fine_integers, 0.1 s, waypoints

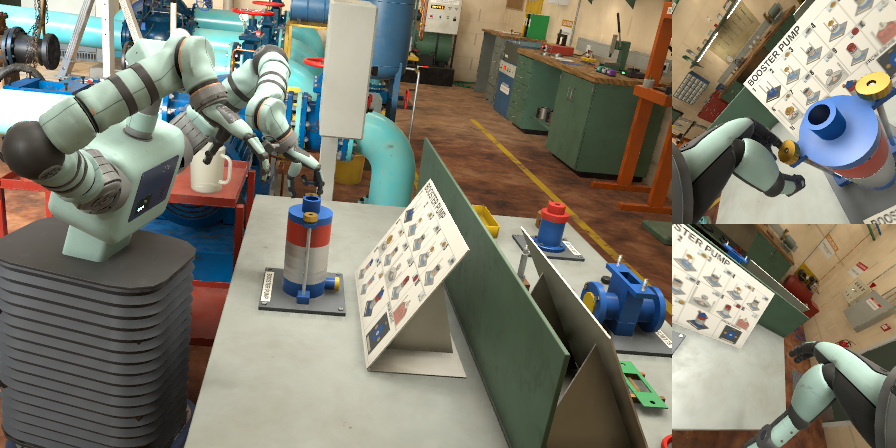R 468 -329 357, 0 0 -100, 97 -26 0, 81, tips 13 -23 96, 18 100 97, 3 101 98. L 509 13 218, 0 1 -100, -92 -40 -1, 26, tips 12 -16 105, 10 -73 105, 5 -37 62. Base. Camera 848 -1355 690, -17 92 -36, 97 22 10
46841,-32939,35664,-24913,-19125,19,8060,1270,-2269,9638,1801,10029,9695,339,10132,9837,50855,1267,21750,-26194,17185,24,2612,1158,-1612,10453,1024,-7272,10519,532,-3697,6234,0,0,0

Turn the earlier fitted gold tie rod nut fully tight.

46885,-33134,35464,-24783,-19175,46,8060,1277,-2253,9649,1806,10013,9703,344,10135,9831,52764,-347,21750,-26186,17456,-48,2138,1179,-1702,10414,1301,-6112,10524,530,-3707,6218,0,-1,-6
